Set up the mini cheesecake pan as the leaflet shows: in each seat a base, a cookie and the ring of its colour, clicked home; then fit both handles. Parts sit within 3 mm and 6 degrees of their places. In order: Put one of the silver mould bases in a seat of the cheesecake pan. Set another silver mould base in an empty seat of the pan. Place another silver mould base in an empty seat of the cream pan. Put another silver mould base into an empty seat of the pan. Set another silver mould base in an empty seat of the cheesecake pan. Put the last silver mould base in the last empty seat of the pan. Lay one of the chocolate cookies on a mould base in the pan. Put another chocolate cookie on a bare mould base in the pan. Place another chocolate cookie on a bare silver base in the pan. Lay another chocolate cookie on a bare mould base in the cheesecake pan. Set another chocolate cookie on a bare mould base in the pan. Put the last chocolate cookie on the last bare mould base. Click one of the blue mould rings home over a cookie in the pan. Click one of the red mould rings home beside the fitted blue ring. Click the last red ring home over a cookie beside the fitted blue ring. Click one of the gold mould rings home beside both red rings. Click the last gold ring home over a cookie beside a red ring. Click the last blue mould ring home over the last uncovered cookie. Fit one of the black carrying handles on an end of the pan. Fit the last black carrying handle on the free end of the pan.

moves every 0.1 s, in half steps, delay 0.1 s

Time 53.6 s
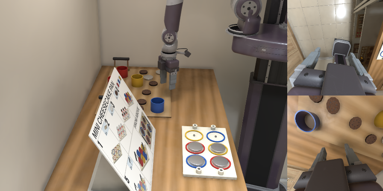C528 R526667585500600499451501587061e544542584 L666630457500600501405500532094e678519499

R458498608
R458500608
R459500610
R459500610
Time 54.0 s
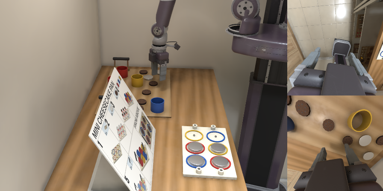C528 R517667608500600499451501587061e543546599 L666630457500600501405500532094e678519499

R461500603
R466502588
R475506567
R485510545
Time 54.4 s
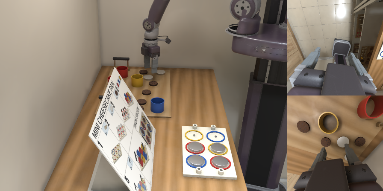C528 R509667629500600500452501587061e542552611 L666630457500600501405500532094e678519499

R493510522
R497506508
hold
hold
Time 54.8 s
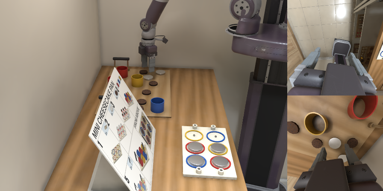C528 R507670635500600500451500587061e541556614 L666630457500600501405500532094e678519499

hold
hold
R503498499
R504498498
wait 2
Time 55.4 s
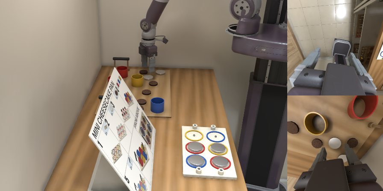C528 R507670635500600501452500587061e542556614 L666630457500600501405500532094e678519499

hold
R503518499
R506536499
R506544499
R504538501
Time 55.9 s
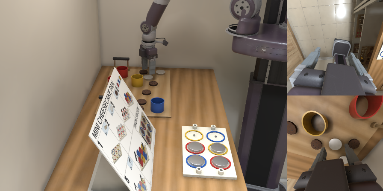C528 R507674635500600500451500587061e541559614 L666630457500600501405500532094e678519499

R503528499499500502500
R503520499
R503510499
R503504499
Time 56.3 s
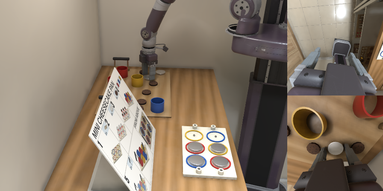C528 R508681635500600500451500587061e540565615 L666630457500600501405500532094e678519499

hold
hold
hold
R502498501500500500484
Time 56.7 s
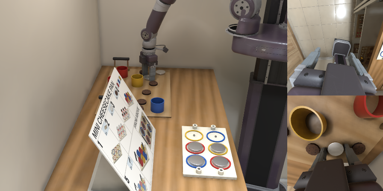C528 R508681635500600500451500587061e540565615 L666630457500600501405500532094e678519499

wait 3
R503498499500500500494
hold
hold
R502488501
R501472498
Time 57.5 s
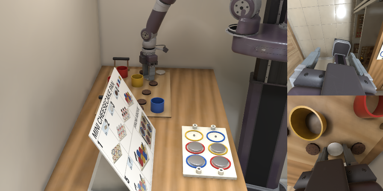C528 R508681635500600500451500587050e540565615 L666630457500600501405500532094e678519499

R505452489
R509440475
R519444446
R529458416
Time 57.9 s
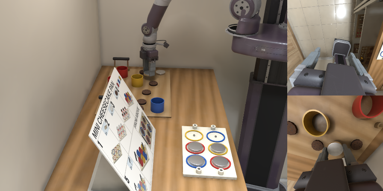C528 R508673632499600500452500587050e541557613 L666630457500600501405500532094e678519499

R535476399
R538490391
R536498390
R536498390
